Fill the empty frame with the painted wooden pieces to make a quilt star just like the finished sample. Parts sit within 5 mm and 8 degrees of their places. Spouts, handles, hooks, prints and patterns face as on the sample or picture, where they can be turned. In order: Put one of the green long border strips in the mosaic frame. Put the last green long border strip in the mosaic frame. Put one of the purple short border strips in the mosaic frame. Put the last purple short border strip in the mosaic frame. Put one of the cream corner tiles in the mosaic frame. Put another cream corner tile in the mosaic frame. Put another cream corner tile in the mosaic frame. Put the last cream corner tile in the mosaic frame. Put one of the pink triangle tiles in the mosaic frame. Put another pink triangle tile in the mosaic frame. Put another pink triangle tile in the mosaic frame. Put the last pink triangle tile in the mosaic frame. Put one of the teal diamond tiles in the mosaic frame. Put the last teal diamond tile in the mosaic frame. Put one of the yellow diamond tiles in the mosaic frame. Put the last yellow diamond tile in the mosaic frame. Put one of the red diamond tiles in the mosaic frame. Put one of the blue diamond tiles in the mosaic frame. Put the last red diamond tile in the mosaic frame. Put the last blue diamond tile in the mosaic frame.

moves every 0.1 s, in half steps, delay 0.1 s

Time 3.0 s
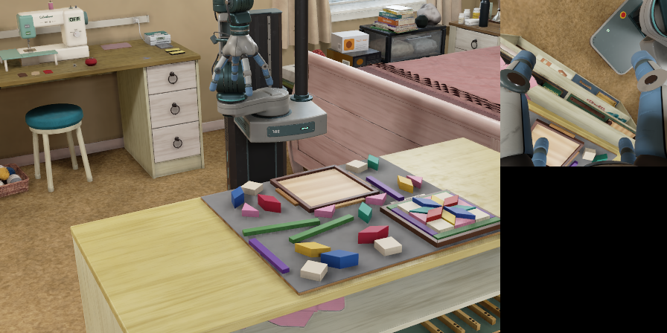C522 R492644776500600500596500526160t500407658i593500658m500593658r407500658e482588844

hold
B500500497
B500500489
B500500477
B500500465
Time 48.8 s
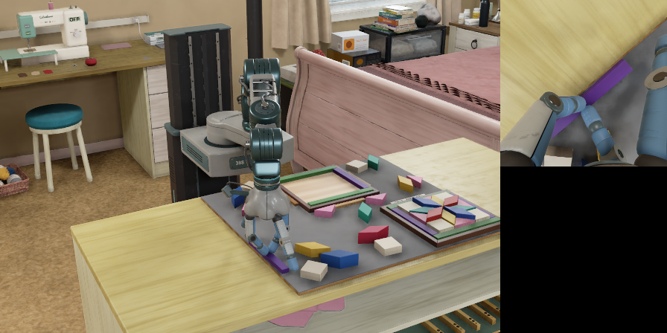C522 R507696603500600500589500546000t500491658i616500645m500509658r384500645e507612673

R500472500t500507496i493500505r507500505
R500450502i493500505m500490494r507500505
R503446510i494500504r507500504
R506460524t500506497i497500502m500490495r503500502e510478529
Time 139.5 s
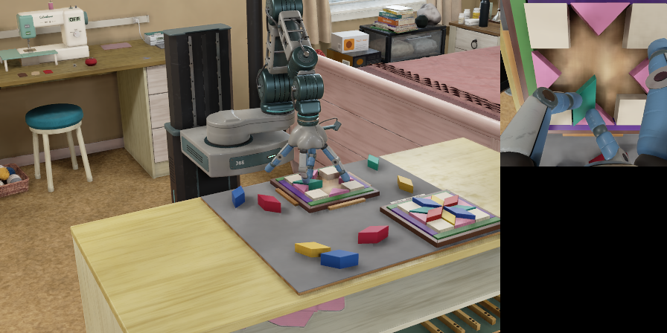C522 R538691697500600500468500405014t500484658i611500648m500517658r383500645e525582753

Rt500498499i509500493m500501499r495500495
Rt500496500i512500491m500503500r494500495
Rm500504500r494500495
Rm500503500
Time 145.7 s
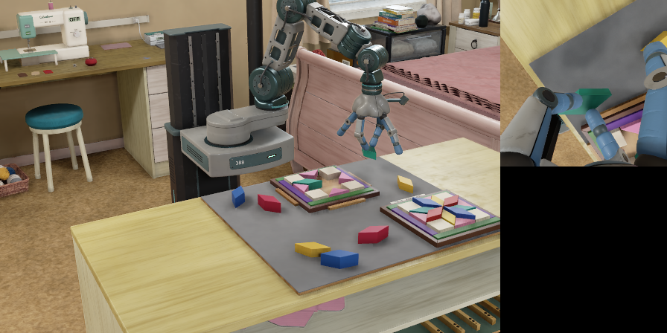C522 R587682732500600500431500428014t500484657i607500651m500517658r386500647e535583770

R444500426500424500500i502500499r501500500
R444500426498424502500i502500498r502500501
R444500426498424502500i503500498r503500502
R442500427500422502500i501500499
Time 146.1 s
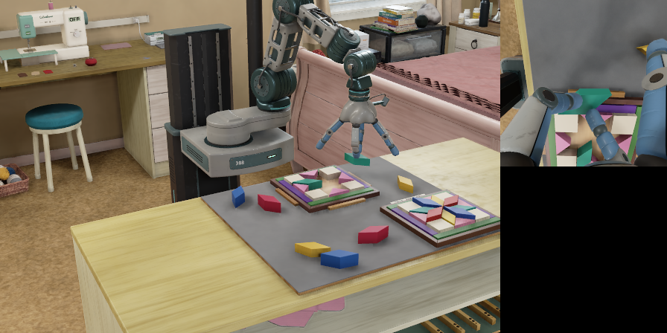C522 R575682717500600500478500402014t500484657i610500649m500517658r388500647e532582765

R444500430500424500500r501500501
R448500434500430500500
R459504445500442500500
R471508462500460502500
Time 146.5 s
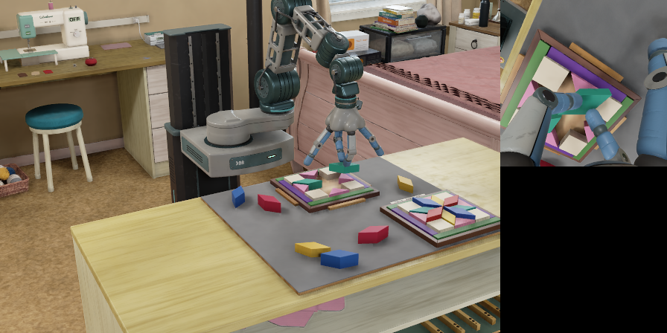C522 R564682702500600500530500405014t500484657i611500649m500517658r389500648e530582757

R484512481500478502500
R493510493
R500506498498498500500
R500502500
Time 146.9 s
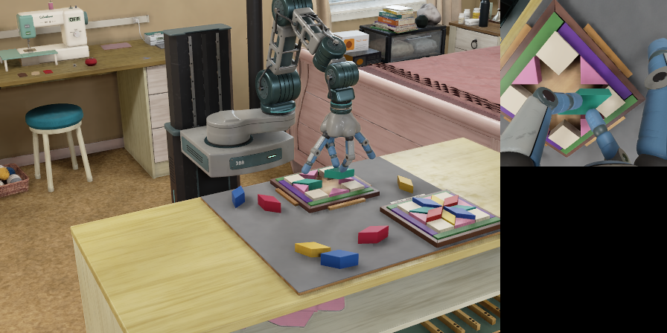C522 R561684699500600500544501410014t500484657i611500648m500517658r389500648e531582753

hold
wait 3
R500502500
R500510500
R500516500
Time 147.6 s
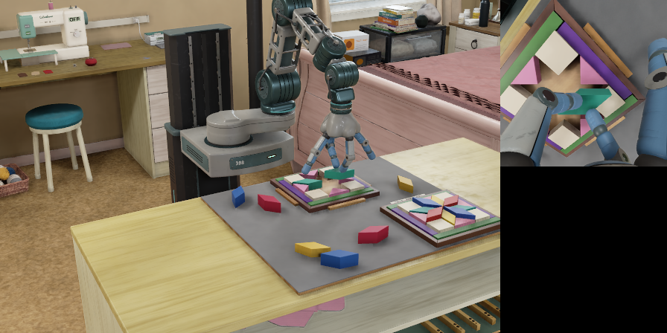C522 R561684699500600500544500410014t500484657i611500648m500517658r389500648e531582753

R500522500
R500526500
R498524500
R500520500
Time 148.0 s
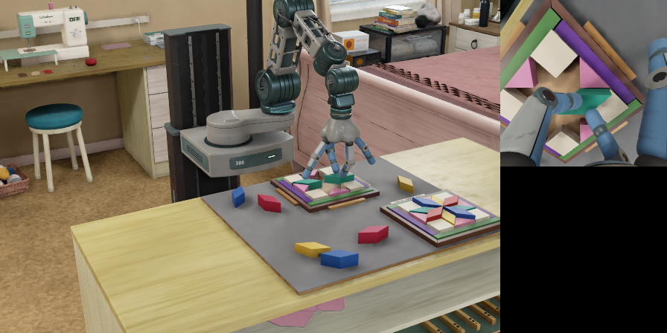C522 R561689699500600500544500410014t500484657i611500648m500517658r389500648e532583751

R500512500
R502504500
hold
R502500500t500503499i501500499
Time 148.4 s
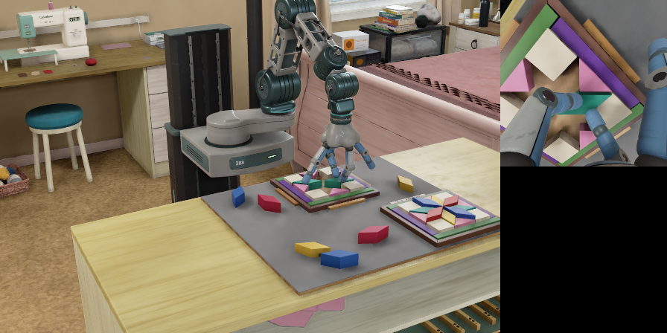C522 R561691699500600500544500410014t500484657i611500648m500517658r389500648e533584750

Rt500501499i504500497m500496498r497500497
Rt500498499i509500493m500500499r491500493
Rt500496500i510500492m500503500r488500490
Ri509500493m500504500r491500493
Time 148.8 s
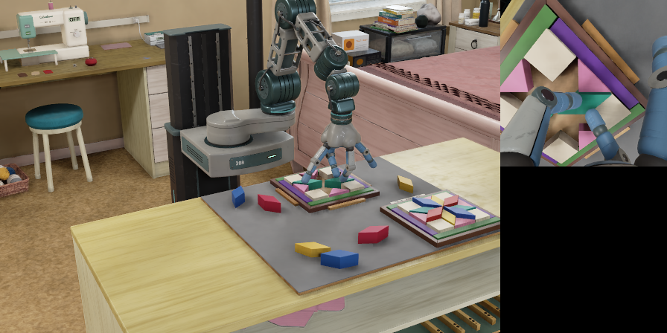C522 R561692699500600500544500410015t500483657i616500644m500517657r384500644e533584749

Rr494500495
Ri503500497
hold
hold
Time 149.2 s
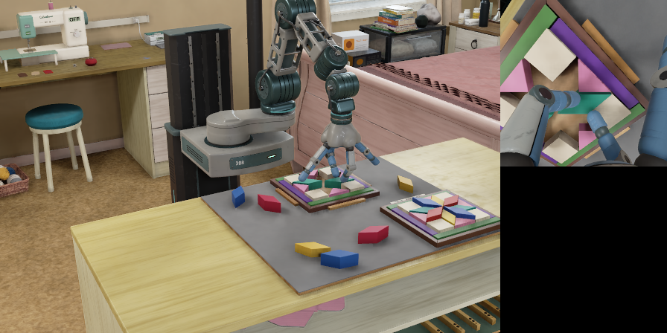C522 R561691699500600500544500410021t500480658i623500639m500520657r376500638e533584750

R500494500
R502486502500498500500
R514480501500490500500
R532480497500480500500
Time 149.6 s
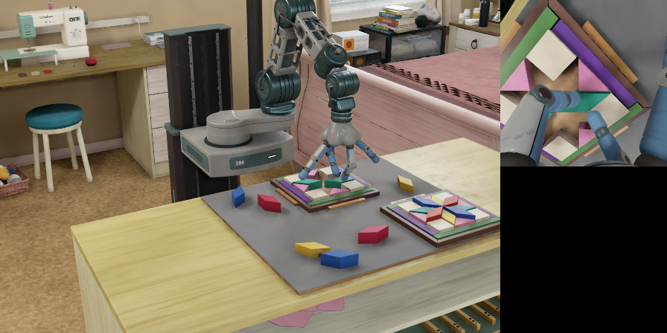C522 R562690699500600500545500411021t500480658i624500638m500521657r376500638e532583750

R562488495502462500500e525514492
R588496495502444500500
R606500497500432500500
R614502494500428498500
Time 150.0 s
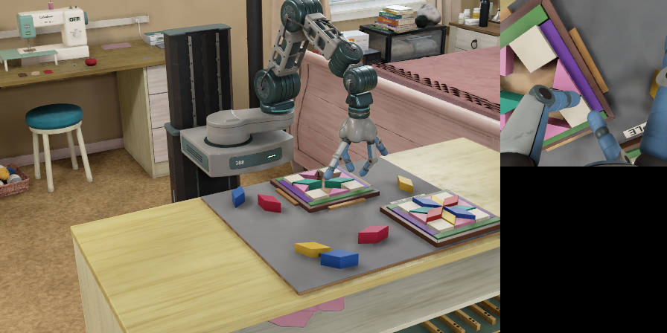C522 R576687698499600500571501429021t500480658i624500638m500521657r376500638e537586749

R614502494500426498500
R610500495500428498500
R596500494500440498500
R574502496500454498500
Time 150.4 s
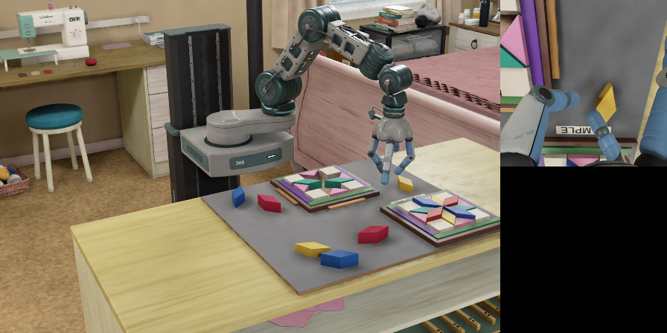C522 R600687697499600501597501474021t500480658i624500638m500521657r376500638e550592742

R544504498498472498500
R520502498498486498500
R506500498
hold
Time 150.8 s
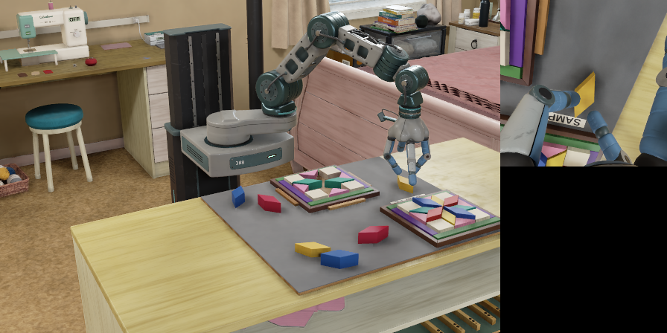C522 R608688697500600500600500493021t500480658i624500638m500521657r376500638e556596739

hold
R500500502
hold
R500502500
R498506500
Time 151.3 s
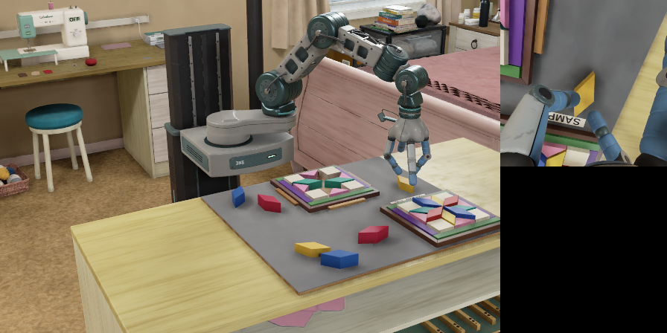C522 R608688697500600500600500493021t500480658i624500638m500521657r376500638e556596739

R498512500
R500522500
R500524500
R500516500
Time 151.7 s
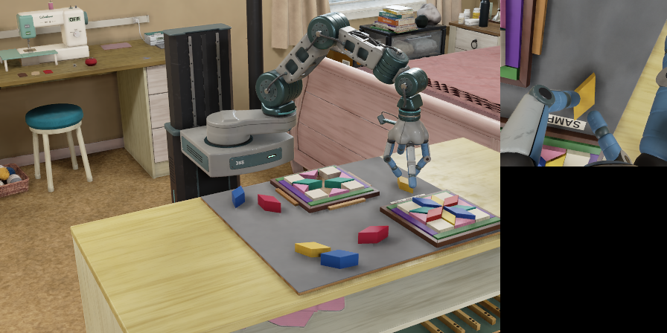C522 R608691697500600500600500492021t500480658i624500638m500521657r376500638e557597738

R500508500
hold
hold
Rt500505500m500495500
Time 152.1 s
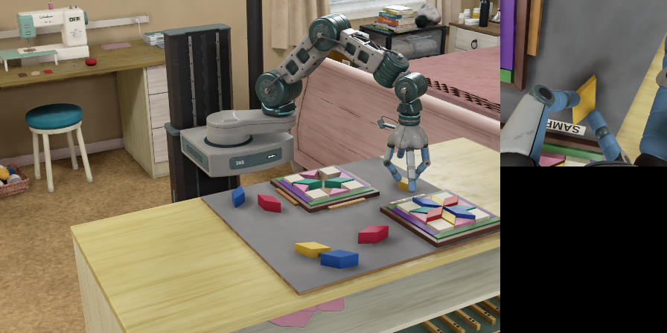C522 R608693697500600500600500492021t500480658i624500638m500521657r376500638e557597738

hold
Rt500506500m500495500
Rt500506500m500495500
Rt500502499m500498499
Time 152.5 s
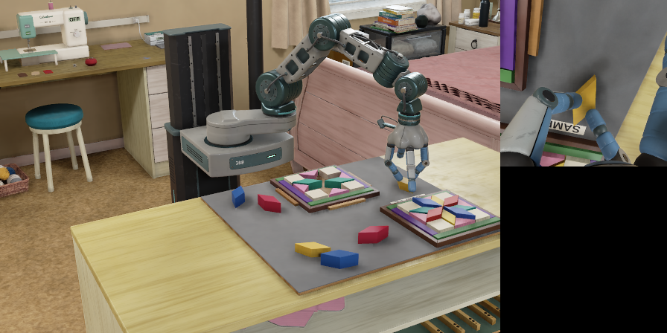C522 R608693697500600500600500492014t500484658i624500638m500517658r376500638e557597738

Rt500504497i499500501m500493496r502500502
Rt500507495i497500503m500488493r507500506
Rt500509495i494500505m500487493
Ri493500505r507500506
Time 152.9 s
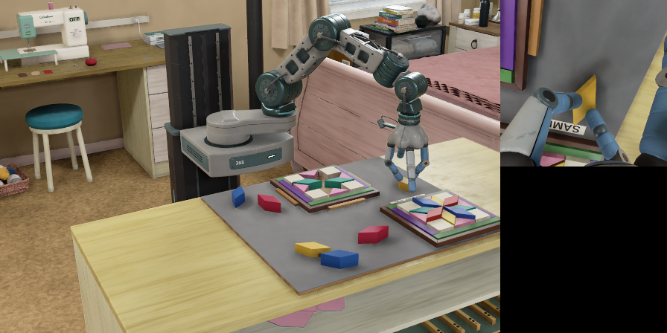C522 R608693697500600500600500492014t500484658i623500639m500517658r378500640e557597738

Ri493500505r507500505
Ri493500505r507500505
Ri494500504r507500505
Ri494500504r507500505
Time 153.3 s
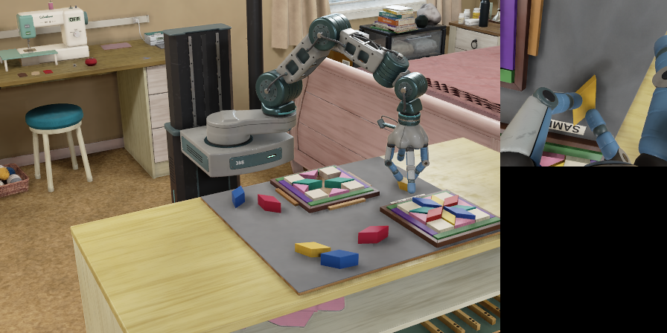C522 R608693697500600500600500492014t500484658i615500645m500517658r387500647e557597738

Ri495500504r507500505
R500496500t500508497i496500503m500489495r505500503
R500488500t500507497i495500503m500491496r501500500
R500470500t500506497i494500503m500492496r498500498
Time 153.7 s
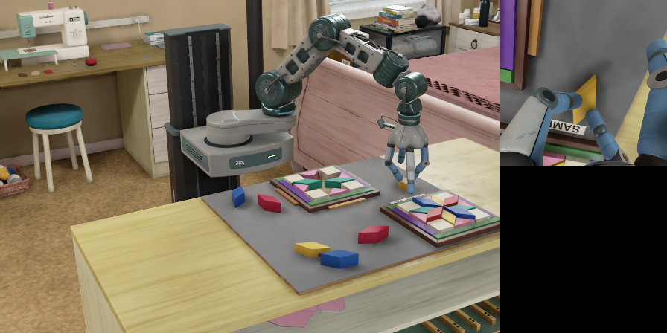C522 R608693697500600500600500492014t500484658i609500649m500517658r394500652e557597738

R498448498t500505497i496500503m500492496r499500499
R488446497500502500500t500504498m500493497r502500501
R471460494502504500500i501500500r501500501
R443480491502508502500i503500499m500493497r499500499e467482513
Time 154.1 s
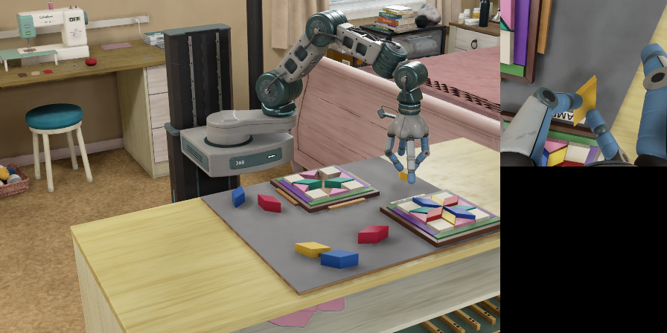C522 R607684697500600499600500492014t500485657i604500652m500518658r394500652e554594740

R412492485500510502500i504500498r497500498
R392498483500512500500i504500498m500494497r497500498
R382498480500516500500i503500498r497500498
R378500478500516500500i503500498
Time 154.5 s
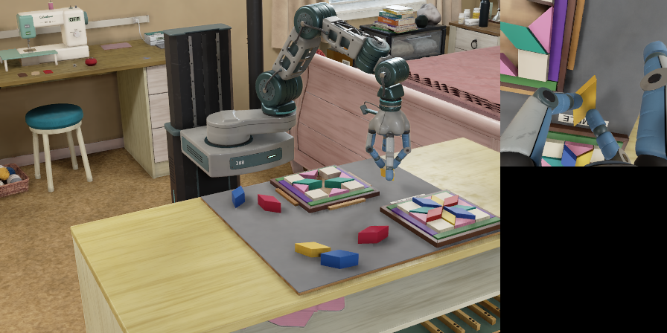C522 R591682694500600500599500485014t500485657i608500651m500518658r393500651e545589742

R380500480500516502500
R382500480500514502500r498500499
R386500480500514502500i501500499
R404502484500512502500
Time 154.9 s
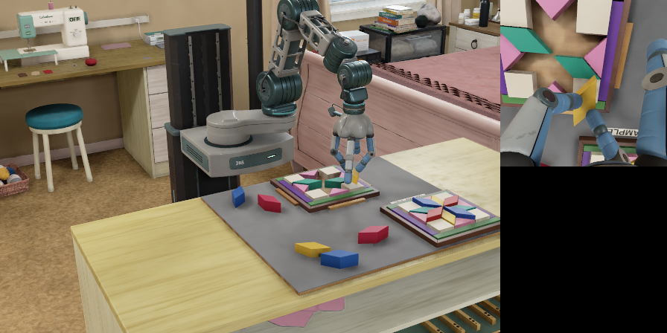C522 R566682689501600500597499474014t500485657i610500649m500518658r390500649e533583745

R433508488500510502500
R463512493
R484510497
R496508500
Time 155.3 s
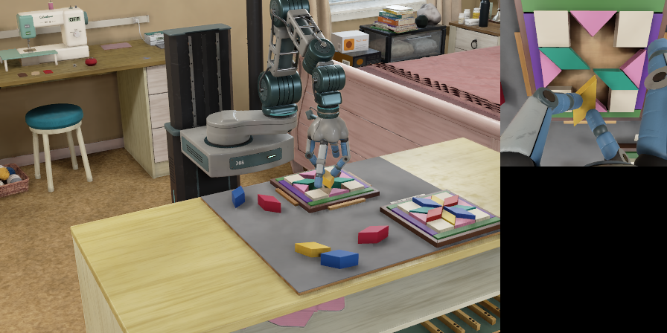C522 R551683687500600500595500468014t500485657i611500648m500518658r389500649e528582745

R500504500
hold
hold
hold
